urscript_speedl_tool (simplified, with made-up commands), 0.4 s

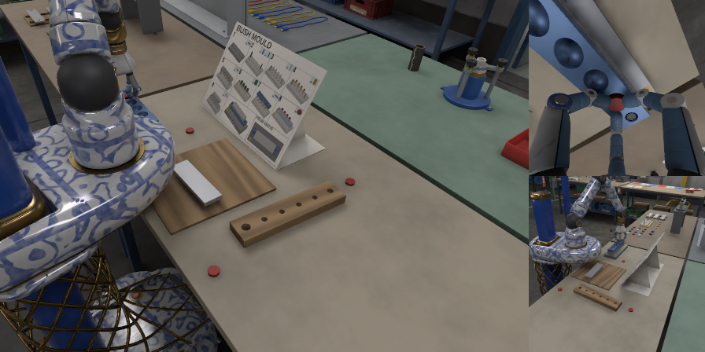R -415 632 1123, 0 100 1, -84 -1 54, 19, tips 0 -18 133, 15 8 133, -16 9 133. Base. Camera 707, 2 64 76, 100 -3 0

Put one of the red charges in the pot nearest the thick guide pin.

speedl(in_tool([0.000, 0.000, -0.009, 0.00, 0.00, 0.00]), a=5)
rq_move(213)
set_thumb([0.000, -0.015, 0.004])
set_index([0.018, 0.007, 0.008])
set_middle([-0.018, 0.010, 0.008])
set_base([0.000, 0.000, 0.000])
